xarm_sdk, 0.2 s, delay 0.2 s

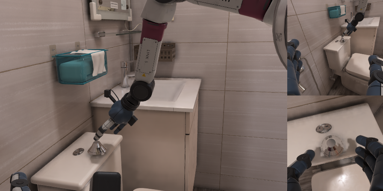R 665 -458 772, 65 -11 -75, -17 -98 0, 78, tips 0 -49 145, 23 47 147, 0 47 147, -23 47 147. L 429 109 942, 52 -85 -7, -84 -50 -22, 126, tips 0 76 145, 23 -74 147, 0 -74 147, -23 -74 147. Camera 295 331 1135, 26 -93 -26, -96 -27 -3
right.set_servo_cartesian([665.2, -457.8, 771.6, -179.9, -41.4, -10.1])
right.set_gripper_position(526)
right.move_thumb(0.0, -48.9, 144.7)
right.move_index(23.0, 46.9, 146.8)
right.move_middle(0.0, 46.9, 146.8)
right.move_ring(-23.0, 46.9, 146.8)
left.set_servo_cartesian([429.0, 108.9, 941.6, -107.5, -76.8, -131.5])
left.set_gripper_position(850)
left.move_thumb(0.0, 75.8, 144.9)
left.move_index(23.0, -74.1, 146.5)
left.move_middle(0.0, -74.1, 146.5)
left.move_ring(-23.0, -74.1, 146.5)

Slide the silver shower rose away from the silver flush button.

right.set_servo_cartesian([696.8, -460.4, 738.4, -180.1, -41.5, -9.8])
right.set_gripper_position(449)
right.move_thumb(0.0, -43.6, 144.7)
right.move_index(23.0, 40.6, 146.8)
right.move_middle(0.0, 40.6, 146.8)
right.move_ring(-23.0, 40.6, 146.8)
left.set_servo_cartesian([429.3, 108.9, 941.3, -107.6, -76.8, -131.5])
